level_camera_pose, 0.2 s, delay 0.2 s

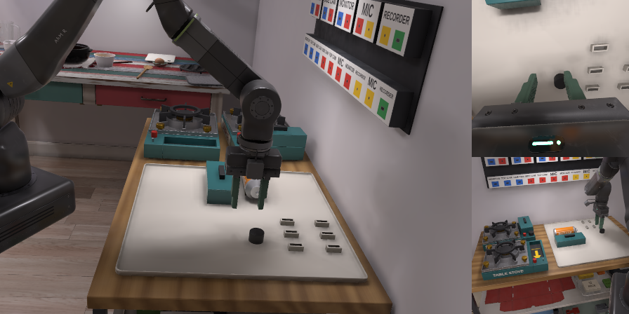R 70 458 844, 0 100 1, 100 0 9, 46. Base. Camera 532, 4 39 92, 100 -10 0
R517614461500600501600500509046 B500500500

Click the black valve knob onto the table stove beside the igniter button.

R524618452500600500600500509046
